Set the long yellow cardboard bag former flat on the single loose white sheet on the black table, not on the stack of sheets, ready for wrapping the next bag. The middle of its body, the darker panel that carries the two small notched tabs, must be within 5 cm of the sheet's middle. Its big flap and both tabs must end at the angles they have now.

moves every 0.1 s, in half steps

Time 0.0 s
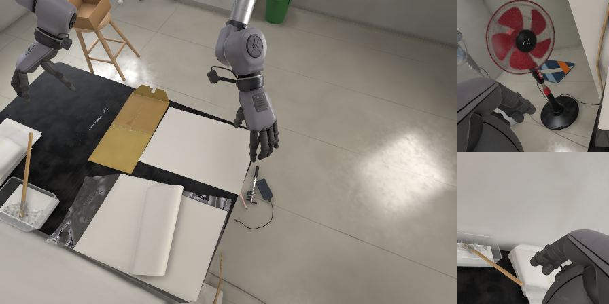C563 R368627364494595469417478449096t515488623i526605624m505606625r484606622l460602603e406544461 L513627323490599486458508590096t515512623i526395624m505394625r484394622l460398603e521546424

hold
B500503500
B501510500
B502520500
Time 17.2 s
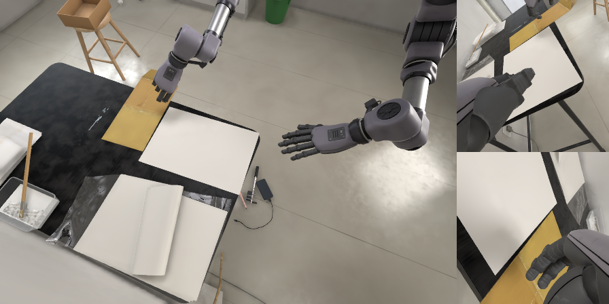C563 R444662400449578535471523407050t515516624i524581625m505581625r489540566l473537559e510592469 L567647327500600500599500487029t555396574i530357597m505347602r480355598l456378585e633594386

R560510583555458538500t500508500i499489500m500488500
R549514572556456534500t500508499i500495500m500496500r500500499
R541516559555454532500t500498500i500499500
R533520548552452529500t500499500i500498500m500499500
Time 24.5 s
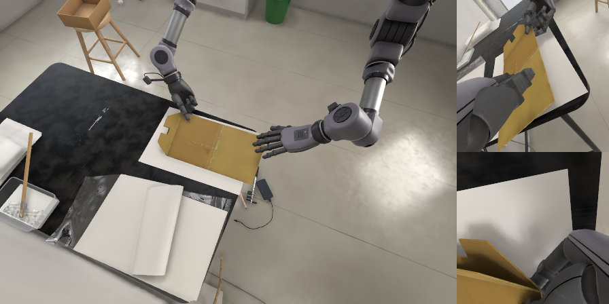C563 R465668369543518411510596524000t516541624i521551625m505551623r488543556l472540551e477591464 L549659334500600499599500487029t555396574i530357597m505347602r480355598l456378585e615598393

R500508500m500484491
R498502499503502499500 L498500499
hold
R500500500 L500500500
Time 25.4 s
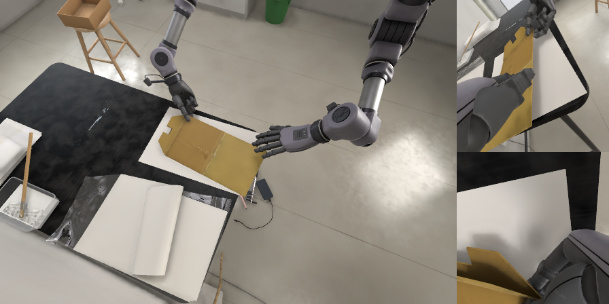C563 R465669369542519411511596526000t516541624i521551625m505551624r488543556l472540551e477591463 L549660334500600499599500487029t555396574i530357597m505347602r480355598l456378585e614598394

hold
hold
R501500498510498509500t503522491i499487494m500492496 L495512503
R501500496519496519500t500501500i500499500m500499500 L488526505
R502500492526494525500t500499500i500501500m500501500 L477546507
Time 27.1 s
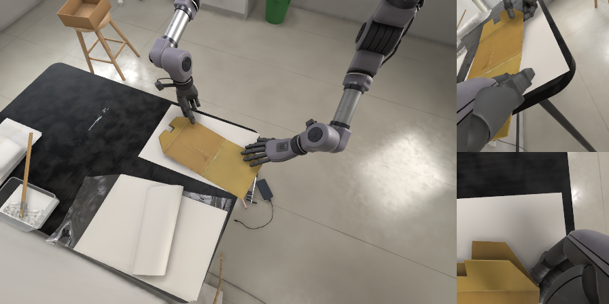C563 R467673371531567433472574561022t515528624i522566625m505565625r489540566l473538559e480593461 L542684337499600499599501487031t555396574i530357597m505344599r480355598l456378585e604599389

R507500544 Lm500505506
R507490546m500503501
R504480541 Lm500506507
R503484524m500500501
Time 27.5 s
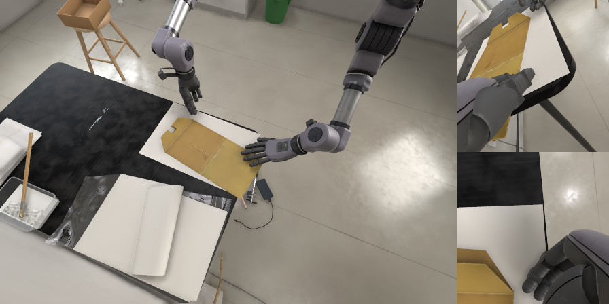C563 R468671381531567433472574561024t515528624i522566626m505567626r489540566l473538559e478589470 L542684337499600499599501487030t555396574i530357597m505344599r480355598l456378585e604599389

Rm500498500 Lm500507507
Rm500498499 Lm500507508
hold
Lm500507508
R502498501t500498500i500502500m500502500 L504502501
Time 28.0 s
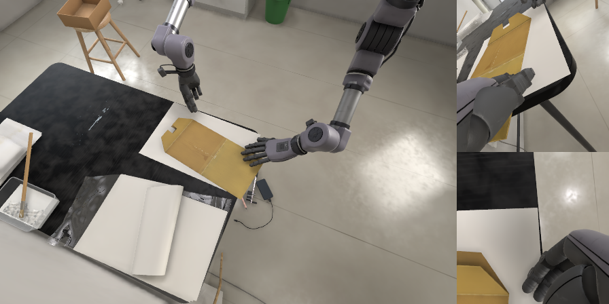C563 R468670382532567433472574561023t515528624i522566626m505565625r489540566l473538559e478588471 L542683337498600499599502487030t555396574i530357597m505345601r480355598l456378585e604599389

R502492507t500494500i500505500m500505500 L506492502m500507508
R502482513t500491500i501508500m500509500 L508478500m500507508
R501466523t500489500i501510500m500511500 L515456498
R496450532t500489500i501511500m500511500 L523434494m500501500
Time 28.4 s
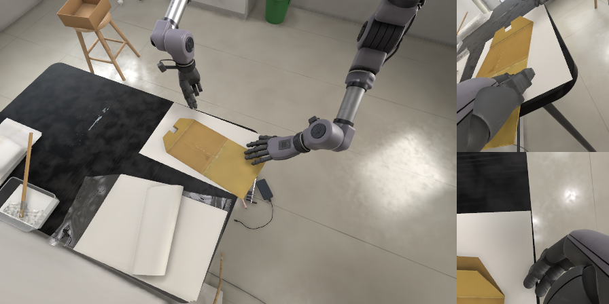C563 R469665384532567433472574561039t515520624i523573626m505574625r489540566l473538559e476586475 L544678337499600499599500487026t555396574i530357597m505352608r480355598l456378585e607599391

R486446538t500489500i501511500m500511500 L533428494m500496495
R479448540t500488500i501511500m500511500 L542428492m500494494
R476450537t500488500i501511500m500511500 L549436496m500495495
R473454533t500488500i501511500m500511500 L552444499
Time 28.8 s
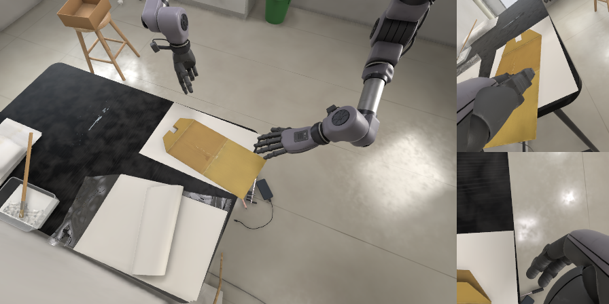C563 R465654393531567433472574561066t515506624i524587626m505587625r489540566l473538559e463574484 L553662335500600499599500487029t555396574i530357597m505346602r480355598l456378585e617598394

R477468526t500488500i501511500m500511500 L542462500m500498498
R485480516t500489500m500512500 L527476500m500498498
Rt500489499i501508500m500512500 L515488500m500497497
R497498501i501507499 Lm500498497
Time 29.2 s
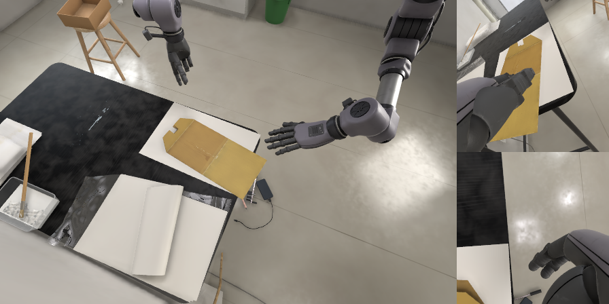C563 R461649397532567433472574561094t515492624i525599626m505602626r489540566l473538559e455565487 L559656336500600499599500487029t555396574i530357597m505346602r480355598l456378585e625596395

Ri501506499
hold
Lm500499498
hold
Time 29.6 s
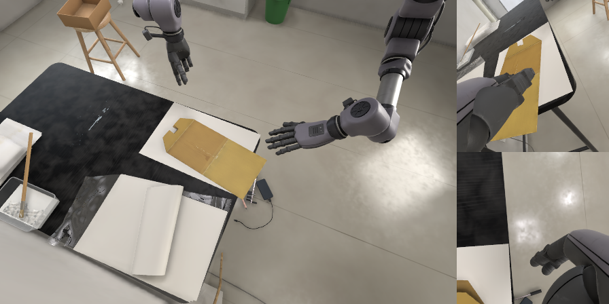C563 R461649397532567433472574561096t515488623i526605625m505606625r489540566l473538559e455565487 L559656336500600500599500487028t555396574i530357597m505349605r480355598l456378585e625596395

hold
hold
hold
hold
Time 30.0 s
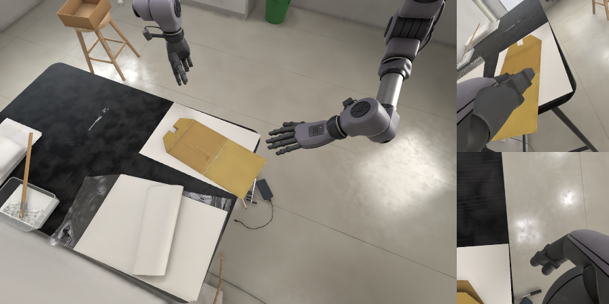C563 R461649397532567433472574561096t515488623i526605624m505606625r489540566l473538559e455565487 L559656336500600500599500487028t555396574i530357597m505349606r480355598l456378585e625596395

hold
hold
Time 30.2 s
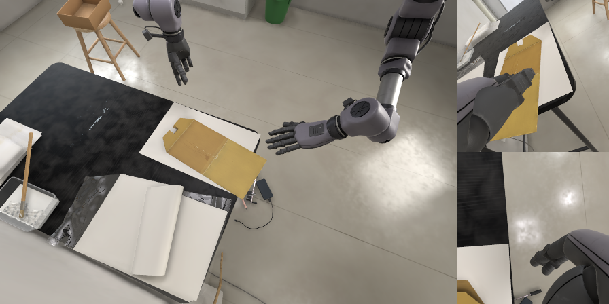C563 R461649397532567433472574561096t515488623i526605624m505606625r489540566l473538559e455565487 L559656336500600500599500487028t555396574i530357597m505349606r480355598l456378585e625596395

hold
hold
hold
hold
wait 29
done
